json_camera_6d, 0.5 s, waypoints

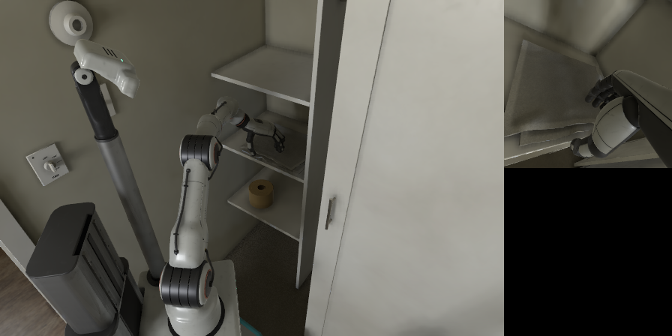R 60 -87 1505, 16 77 62, 95 -29 13, 90, tips 21 11 176, 30 122 178, 5 122 178, -18 123 173, -39 126 155. Camera 1798, -4 -77 -64
{"arm": {"position": [0.060, -0.087, 1.505], "rotation": [-0.279, -0.567, 0.775, 0.948, -0.294, 0.127], "gripper": 0.090, "thumb": [0.021, 0.011, 0.176], "index": [0.030, 0.122, 0.178], "middle": [0.005, 0.122, 0.178], "ring": [-0.018, 0.123, 0.173], "little": [-0.039, 0.126, 0.155]}}

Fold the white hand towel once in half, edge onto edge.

{"arm": {"position": [0.087, -0.066, 1.489], "rotation": [0.195, -0.640, 0.743, 0.974, 0.037, -0.223], "gripper": 0.090, "thumb": [0.021, 0.011, 0.176], "index": [0.030, 0.123, 0.178], "middle": [0.005, 0.122, 0.178], "ring": [-0.018, 0.123, 0.173], "little": [-0.039, 0.125, 0.156]}}
